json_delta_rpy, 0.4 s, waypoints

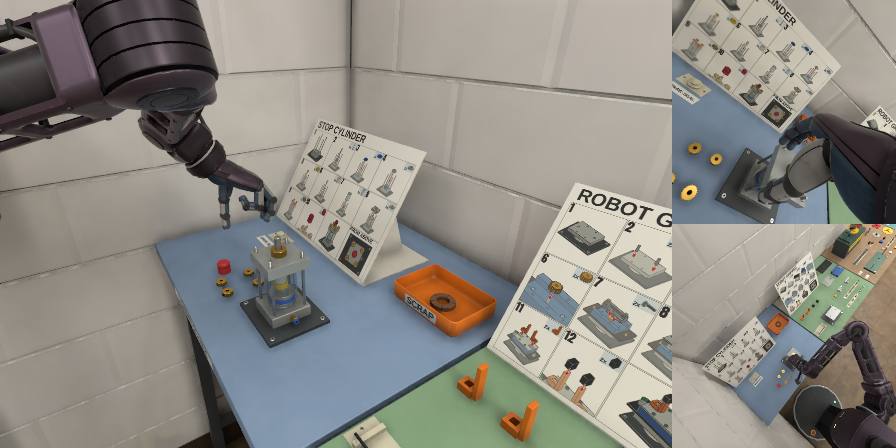R 464 -70 1036, 0 0 -100, 100 -7 0, 56, tips 13 5 106, 20 73 106, 5 75 106, -8 33 55, -18 33 50. Base. Camera 275 -691 1328, 46 77 -44, 86 -52 -1

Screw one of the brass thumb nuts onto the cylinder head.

{"arm": {"position": {"x": -33.1, "y": 53.2, "z": -59.9}, "rotation": {"roll": -0.1, "pitch": 0.0, "yaw": -0.9}, "grip": 0.48, "thumb": {"thumb_x": -0.2, "thumb_y": 7.6, "thumb_z": -1.2}, "index": {"index_x": 0.0, "index_y": -9.4, "index_z": -0.1}, "middle": {"middle_x": 0.0, "middle_y": -9.7, "middle_z": 0.0}, "little": {"little_x": 0.1, "little_y": 0.0, "little_z": 0.1}}, "base": {"forward": -1.0, "left": 1.0, "turn_left": 0.0}}
